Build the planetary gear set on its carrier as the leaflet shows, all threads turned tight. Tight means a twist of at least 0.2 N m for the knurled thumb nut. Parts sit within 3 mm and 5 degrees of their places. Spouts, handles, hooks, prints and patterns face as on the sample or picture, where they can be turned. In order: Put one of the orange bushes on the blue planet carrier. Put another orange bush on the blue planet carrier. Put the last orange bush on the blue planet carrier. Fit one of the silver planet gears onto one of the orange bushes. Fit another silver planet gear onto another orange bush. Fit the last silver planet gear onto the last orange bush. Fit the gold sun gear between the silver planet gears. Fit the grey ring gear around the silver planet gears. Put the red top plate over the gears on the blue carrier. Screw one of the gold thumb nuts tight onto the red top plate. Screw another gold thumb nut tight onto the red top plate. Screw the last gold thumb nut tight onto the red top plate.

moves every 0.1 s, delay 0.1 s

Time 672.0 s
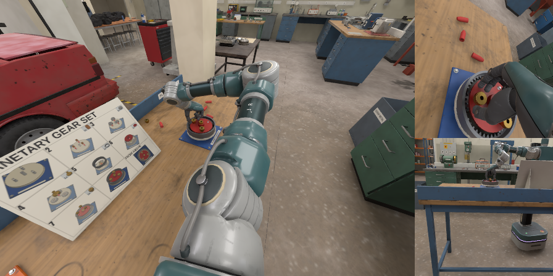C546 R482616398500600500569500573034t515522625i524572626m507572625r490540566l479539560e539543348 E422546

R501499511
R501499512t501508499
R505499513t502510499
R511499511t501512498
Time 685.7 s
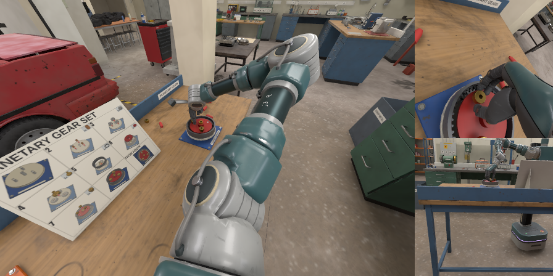C546 R481617397501600500475500597023t514526624i524564625m506564625r490540564l479539558e551527337 E422546

R500499498500491500500m500495500
R500500498500497500500m500495500
R499500498500501500500t501511498i499493499m500496498r500500499l500500499
R499500498500513500500t502523493i498487496m500490494r500500497l500500497
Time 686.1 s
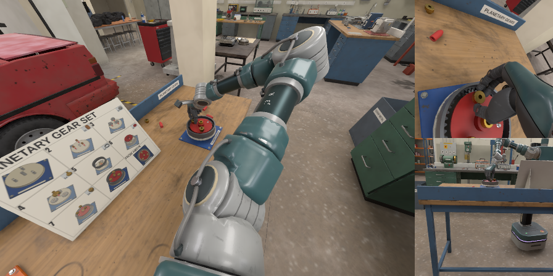C546 R482616397500600500457500590022t515526624i524565625m506560626r490540566l479539560e552524335 E422546

R499500498499525500500t504533487i497482494m499485491e497514508
R499500498499538501500i497483493r500500497l501500497
R499500498500547501500t507532487i497482493m500484492r500500497
R500500499500551500500t510531487r500500497l501501498
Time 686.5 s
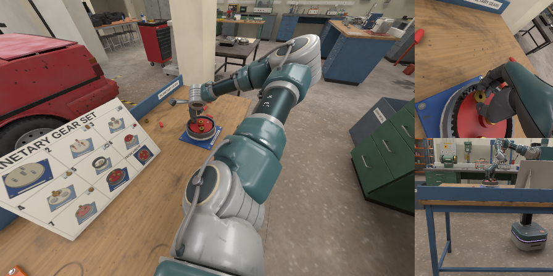C546 R481616397500600499489501599015t510531623i524562625m505559624r490540562l479540557e551529338 E422546

R499500499500551500500t513530487r500500497l500500498
R497500498499544500500
R496499498499534500500t516528488i497483493r500501497l500500498
R494499500500519500500t512526489i497483494m498490496l500501498
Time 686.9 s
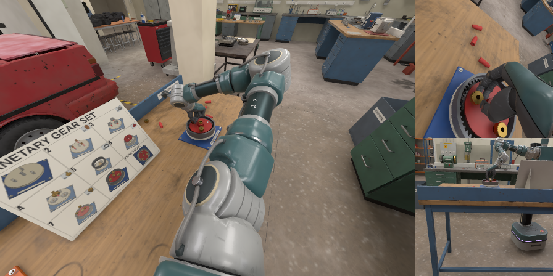C546 R483617397500600500555500583002t507538621i524559624m508552621r491540559l479540554e540537346 E422546

R494499501500507500500
Rt512525489i495482494m498492497r499501499l500501499
R493499501t512527488i495481493m497491496l500501499
Rt512526489
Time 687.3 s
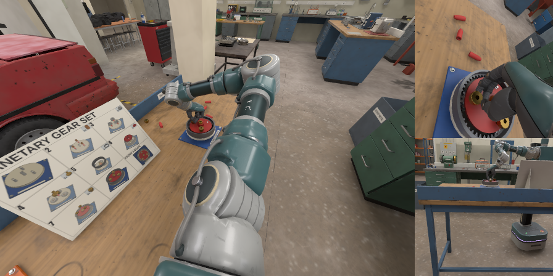C546 R483617397501600500569500572000t506540621i525559625m508549621r491541557l479541552e537539348 E422546

R493496500t512516494i498488495m500497498r500500501l500500501
R494493500t510497502i499502499m503510502r500499504l501499504
R494490500t508484504i501511500m501517503r500499508l501498506
R495491500t508481504i500512500m501517503r500499506l500499503
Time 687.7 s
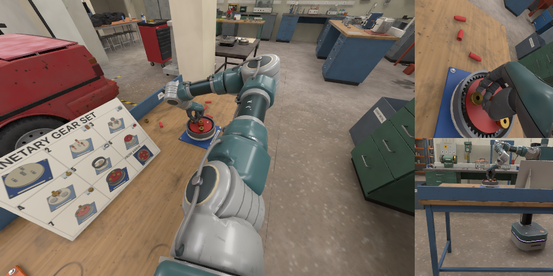C546 R483616397501600500569500572000t504540621i524559626m504551622r490541557l478541552e537539348 E422546

R498495499t508482502i500510500m501512501r500500504l500500502
R500497499t504494500i499504500r500500502l500500502
Rt501499500r500500502
Ri500499500
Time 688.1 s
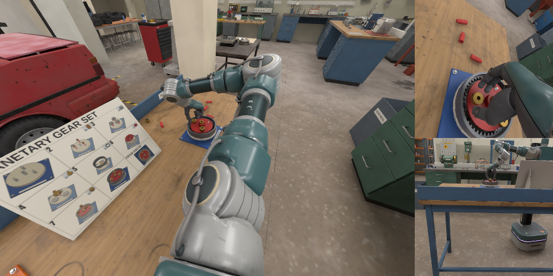C546 R482613397500600500569500573035t515521625i524572625m506570625r490540564l478540557e538539347 E422546

Ri500499500
Rt500501500l500499501
R500500499
R500503499
R500507499l501500500
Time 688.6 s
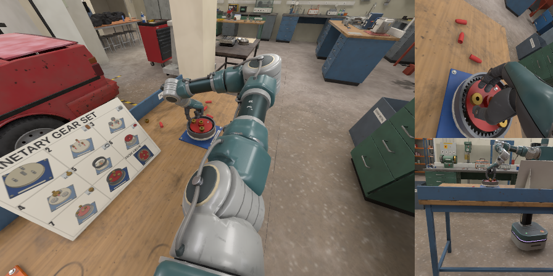C546 R482613397500600500569500573034t515522625i524571625m506571625r490540566l478539560e538539347 E422546

R500508499
R500507499
hold
hold
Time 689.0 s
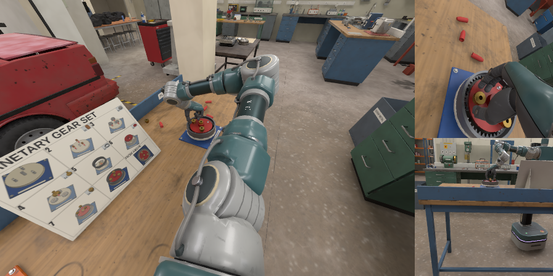C546 R482616397500600500569500573034t515522625i524571625m506571625r490540566l479539559e537540348 E422546

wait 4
R500499499
hold
hold
R500499499500490500500t500501500
R500499499501479500500i500499500m500499500
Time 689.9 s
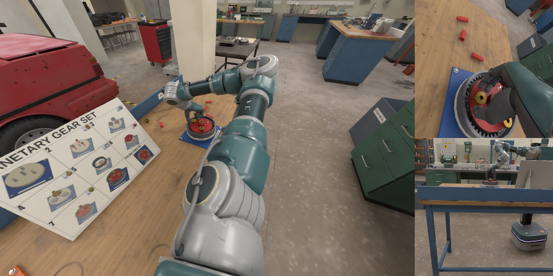C546 R482616397500600500569500573034t515522625i524571625m506571625r490540566l479539559e537540348 E422546

R501498498501470500500e520487488
R500498498500464500500
R500499499500460500500
R500500500501461500500t500503500i500497500m500498500
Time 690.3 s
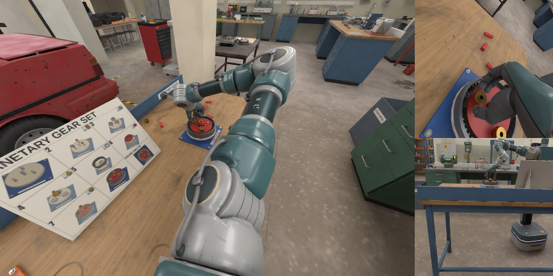C546 R481616397500600500534500594032t515523625i524570625m506571625r490540566l479539559e544534343 E422546

R500499499501466500500t500505500i500495500m500495500
R500499499500474501500t500505500i500495500
R500499499500484501500t500505500i500495500m500495500
R500499499500492500500t499500500i500495500m500495500
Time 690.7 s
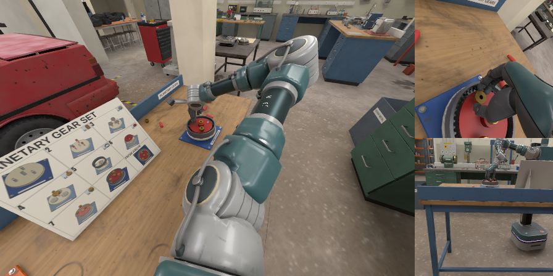C546 R481616397500600500482500598023t516527625i524565625m506566625r490540566l479539559e551528338 E422546

Ri500495500m500495500
R500500500500502500500i500499500m500498500
R500500499500511500500t501516496i499494498m500496498r500500499l500500499
R500500498500521500500t503529490i498488495m499490495r500500497l500500497
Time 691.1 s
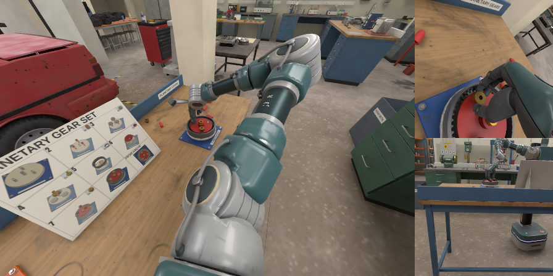C546 R481616397500600500481500598021t515526625i524563626m506562625r490540566l479539559e551527337 E422546

R500500499500531500500t504537484i497483493m499486493
R500500499500538500500i497482493m499486493r500500497l501501497
R500500500500541500500t508534485m500485492r500500497
R501500499500540500500t512534486m500483492r500500497l501501498
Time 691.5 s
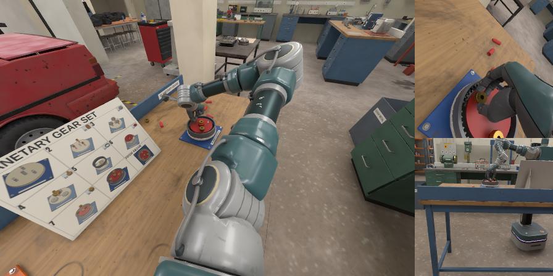C546 R481616397500600500528500596015t508531623i524560625m505562625r490540562l479540556e546532342 E422546

R501499499500535500500t515533485r500500497l500500498
R501499498499528500500t517533485l500500498
R500499499499516500500t518534485r500501497l500500498
R500499499
